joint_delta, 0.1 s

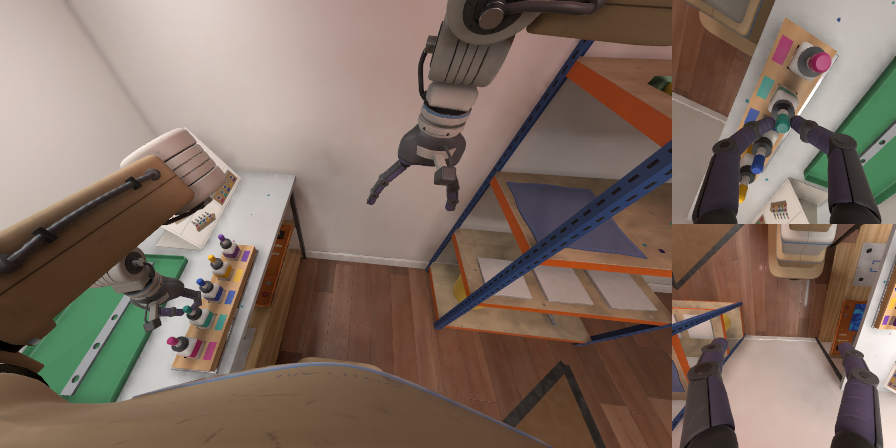R joints 120 4 -103 82 -84 31 76, 398 -100 1282, 0 0 -100, 0 100 0, 126, tips 0 -74 146, 0 74 147. L joints 83 -11 120 121 66 -22 105, 229 412 1001, 0 -1 -100, -53 85 0, 15, tips 0 15 146, 0 -17 146. Torso joints 728. Base. Camera 91 9 1590, 61 7 -79, 11 -99 0

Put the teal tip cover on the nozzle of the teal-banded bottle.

Ri500500500 L500500500500500500500505t500504500i500498500
